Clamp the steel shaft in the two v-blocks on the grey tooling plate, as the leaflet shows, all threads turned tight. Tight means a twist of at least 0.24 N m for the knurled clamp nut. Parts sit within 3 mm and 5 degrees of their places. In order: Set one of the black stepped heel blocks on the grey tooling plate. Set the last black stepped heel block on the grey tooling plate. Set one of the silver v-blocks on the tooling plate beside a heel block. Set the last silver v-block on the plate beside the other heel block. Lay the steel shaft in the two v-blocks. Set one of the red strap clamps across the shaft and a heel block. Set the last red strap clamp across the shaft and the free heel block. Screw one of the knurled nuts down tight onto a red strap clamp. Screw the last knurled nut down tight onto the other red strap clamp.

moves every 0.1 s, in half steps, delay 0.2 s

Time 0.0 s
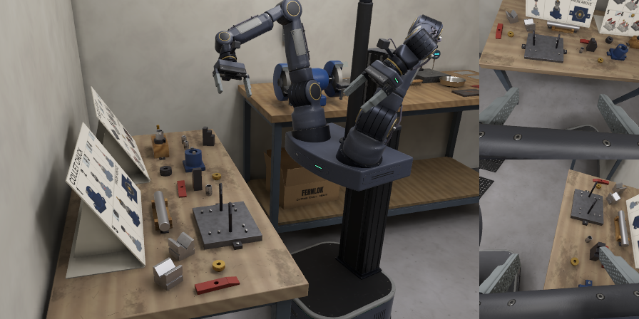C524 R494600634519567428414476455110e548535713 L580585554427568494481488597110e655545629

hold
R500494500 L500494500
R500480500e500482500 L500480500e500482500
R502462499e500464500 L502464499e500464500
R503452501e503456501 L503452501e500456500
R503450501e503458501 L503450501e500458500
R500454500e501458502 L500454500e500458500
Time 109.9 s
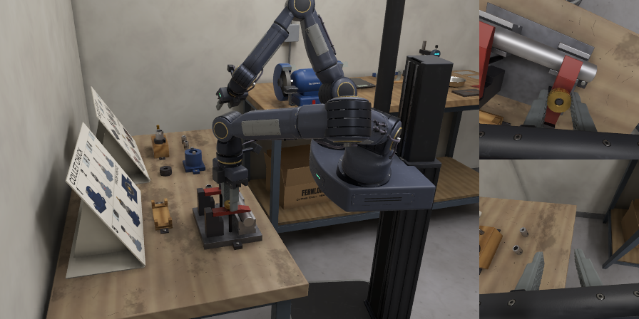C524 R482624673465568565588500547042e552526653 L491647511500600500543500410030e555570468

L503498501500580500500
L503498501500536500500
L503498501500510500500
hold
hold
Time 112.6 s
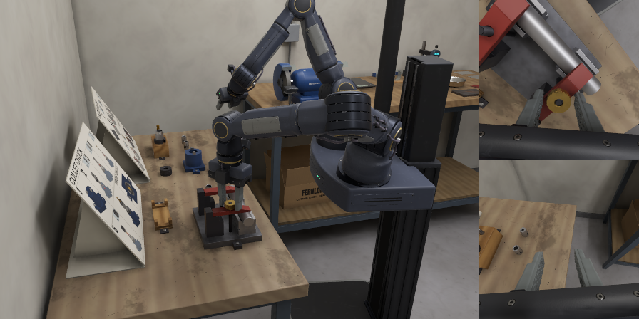C524 R482624673465568565588500547042e552526653 L491646511500600500588500452043e555567470

L503498501498398501500
L501498502500398500500
L502498499500398500500
L503498501500398500500e498482511
L503498501498396501500
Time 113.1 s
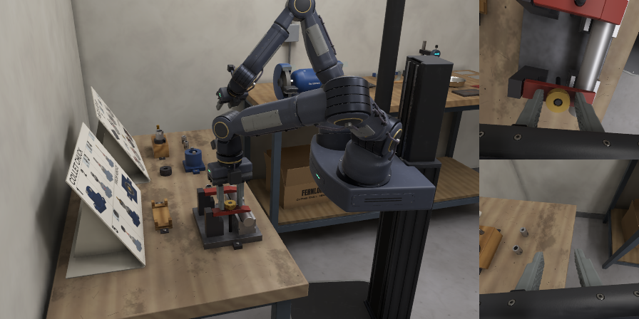C524 R482624673465568565588500547042e552526653 L491646511501600500585499553043e554559475

L503498501498398501500
L503498501500400500500
L503498501501396502500
L500498500500398500500
L500498500500400500500e497486516
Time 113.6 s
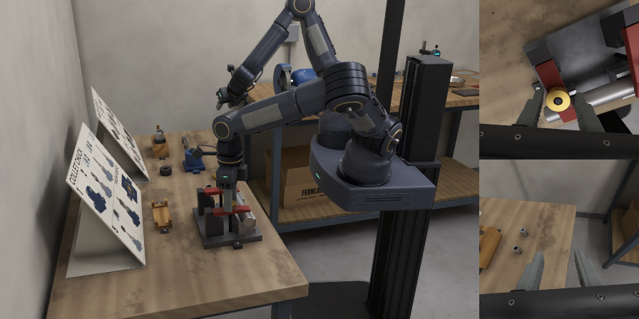C524 R482624673465568565588500547042e552526653 L491646511500600500503500600043e554553479

L503498501500398500500
L504498501500398500500
L503498501498400501500
L501498502498396501500
L501498502500398500500
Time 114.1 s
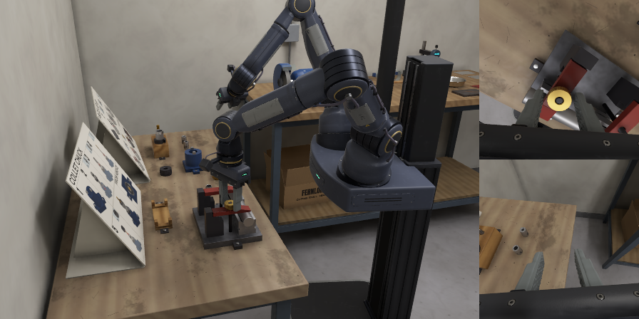C524 R482624673465568565588500547042e552526653 L491646511500600501426500568043e554549483

L502498499500400500500e495490515
L502498499500398500500
L502498499500422500500
L503498501500462500500
hold
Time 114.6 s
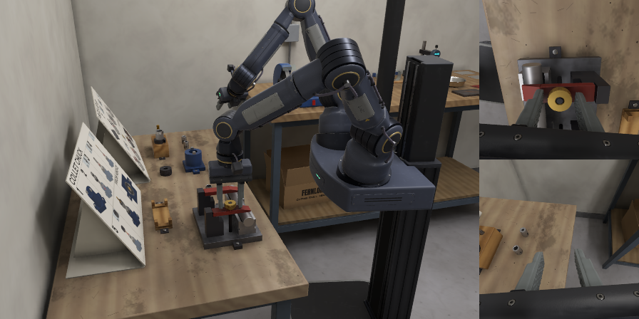C524 R482624673465568565588500547042e552526653 L491646511500600500403500477043e553544489

hold
hold
L501498502500500500460
L501498502500500500460
L503498501500500500460
L502500499500500500462
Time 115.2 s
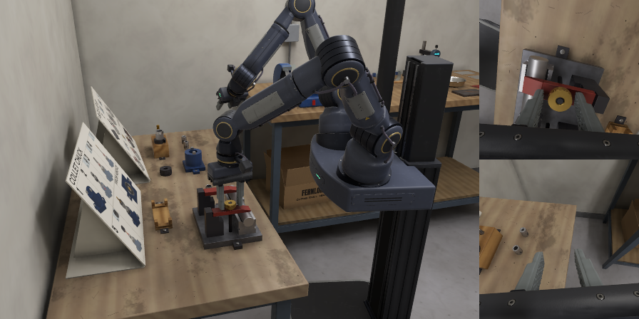C524 R482624673465568565588500547042e552526653 L491646511500600500408500461043e553544490

L504500501
hold
L504500501500524500500
L504500501500568500500
L504500501500598500500
L504500501500606500500
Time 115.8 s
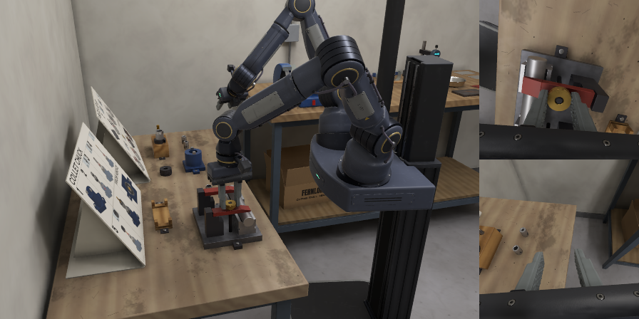C524 R482624674465568565588500547042e552526653 L491646511500600500405500467030e553544490

L503500501500608500500
L503500501500606500500
L503500501500606500500e501526474
L503500501500606500500
L503500501500606500500
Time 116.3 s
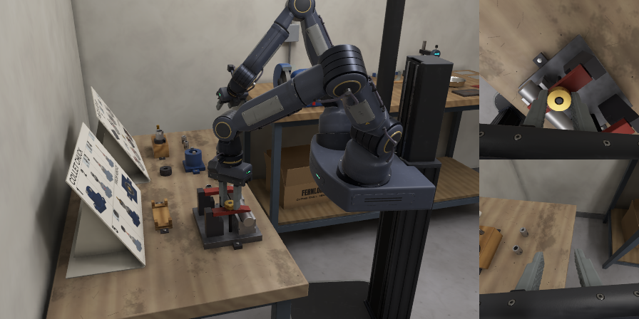C524 R482624673465568565588500547042e552526653 L491646511500600500420500560030e553548484

L501500502500606500500
L501500502500608500500
L501500502500608500500
L501500502500608500500
L501500502500608500500e499530479
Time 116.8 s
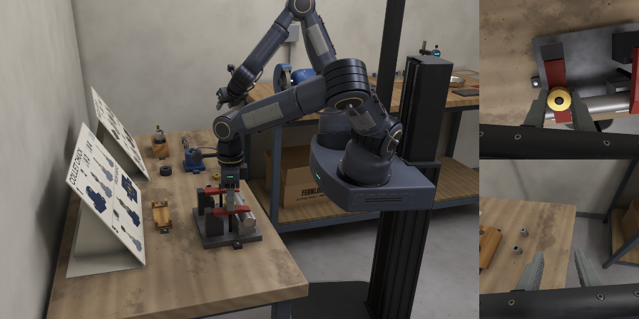C524 R482624673465568565588500547042e552526653 L491646511500600500508500600030e554554479

L501500504502606499500
L501500504502606499500
L501500504500608500500
L501500504500608500500
L501500504502608499500e498530484
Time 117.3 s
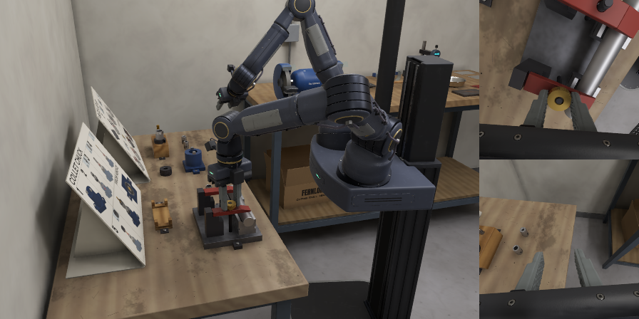C524 R482624673465568565588500547042e552526653 L491646510500600500589500546030e555560474

L501500504502608499500
L501500504500608500500
L501500502501610502500
L501500502500608500500e497532486
L501500502500606500500
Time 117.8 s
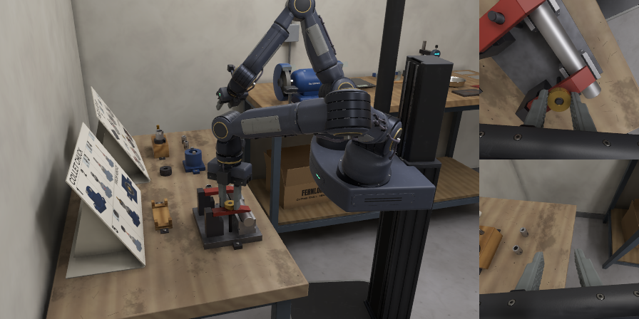C524 R482624673465568565588500547042e552526653 L491646511500600500586500449030e554567470

L503500501500586500500
L503500501500542500500
hold
hold
L501498502500528500500
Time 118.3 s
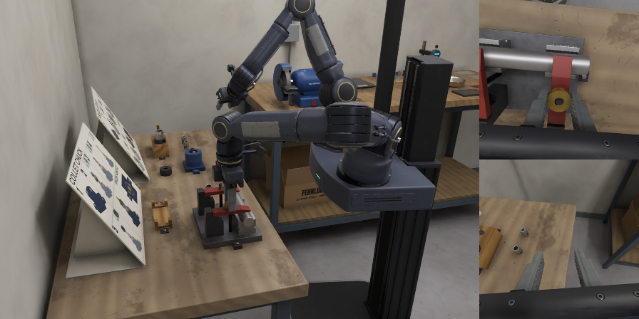C524 R482624673465568565588500547042e552526653 L491647511500600500524500403030e554572468

L501498502500554500500
L503498501500542500500
hold
hold
L503500501500520500500
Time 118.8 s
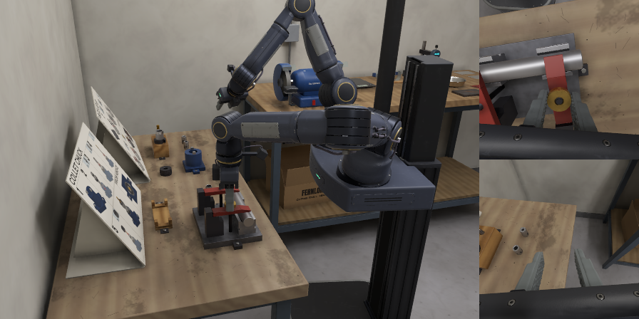C524 R482624673465568565588500547042e552526653 L491647511500600500499500400031e554573467

L503500501500536500500
L501498502500528500500
L501498502
hold
hold
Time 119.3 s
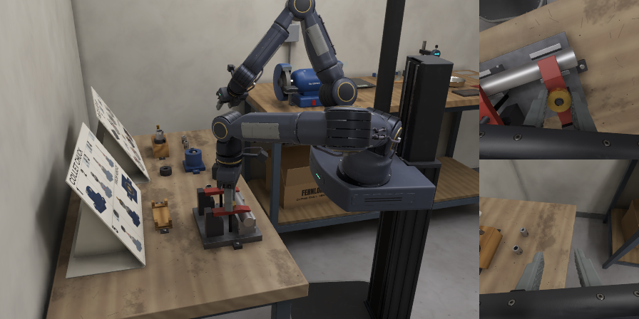C524 R482624673465568565588500547042e552526653 L491647511500600500481500402030e554574467

L503498501501500502513
hold
hold
hold
hold
